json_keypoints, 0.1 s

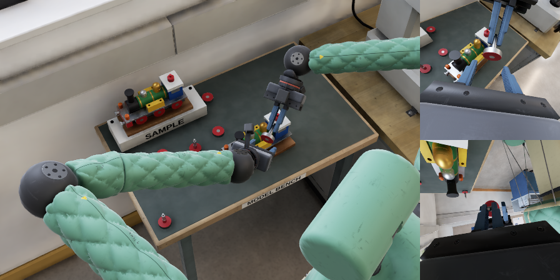R 581 -339 214, -26 75 -61, -94 -33 -1, 9. L 557 -273 203, 27 -75 -61, -94 -34 0, 55. Base. Camera -73 438 1552, 45 -37 -81, -67 -74 -4
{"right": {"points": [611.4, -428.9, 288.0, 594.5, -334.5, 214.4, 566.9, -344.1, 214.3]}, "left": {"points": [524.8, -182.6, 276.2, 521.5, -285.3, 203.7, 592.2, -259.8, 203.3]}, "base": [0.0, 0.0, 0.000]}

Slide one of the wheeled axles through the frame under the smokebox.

{"right": {"points": [611.1, -429.1, 288.1, 590.1, -336.0, 214.6, 570.8, -342.7, 214.5]}, "left": {"points": [529.2, -193.5, 278.2, 525.6, -296.0, 205.6, 596.5, -271.1, 205.8]}}
